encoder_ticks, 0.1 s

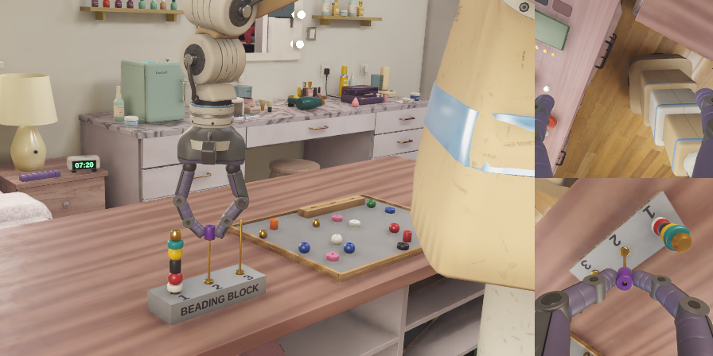R joints 97 15 -116 84 -67 9 139, 425 -177 114, 0 0 -100, 94 35 0, 11, tips 0 -13 146, 0 14 146. L joints 125 23 -122 78 -80 34 -132, 454 282 307, 0 0 -100, 0 -100 0, 126, tips 0 75 146, 0 -74 147. Torso joints 626. Base. Camera 55 604 410, 33 -91 -25, -93 -35 4
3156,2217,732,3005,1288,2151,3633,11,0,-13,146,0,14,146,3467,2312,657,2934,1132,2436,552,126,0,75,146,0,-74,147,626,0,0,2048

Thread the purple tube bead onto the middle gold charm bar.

3130,2210,724,2987,1304,2135,3625,0,0,-9,144,0,6,143,3467,2312,656,2934,1132,2436,552,126,0,75,146,0,-74,147,626,0,0,2048
